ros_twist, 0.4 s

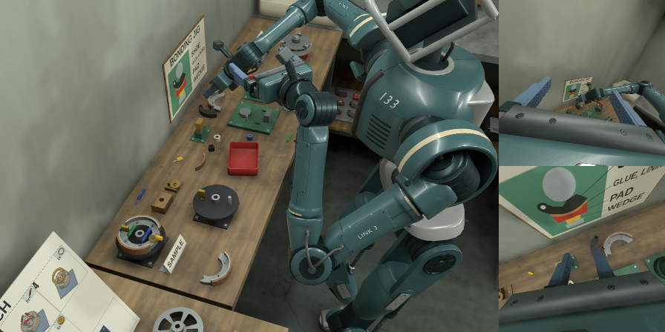R 474 -439 956, 53 -35 -78, -55 -83 0, 40. L 376 -55 1298, 40 -91 -7, -92 -40 2, 110. Base. Camera 492 860 1888, -8 -71 -70, -99 10 0

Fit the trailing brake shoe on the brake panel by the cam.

right_twist: {linear: {x: -0.015, y: -0.072, z: -0.038}, angular: {x: 0.04, y: 0.04, z: 0.68}}
right_gripper: {position: 0.040}
left_twist: {linear: {x: 0.000, y: 0.000, z: 0.000}, angular: {x: 0.00, y: 0.00, z: 0.00}}
left_gripper: {position: 0.110}
cmd_vel: {linear: {x: 0.000, y: 0.000}, angular: {z: 0.000}}
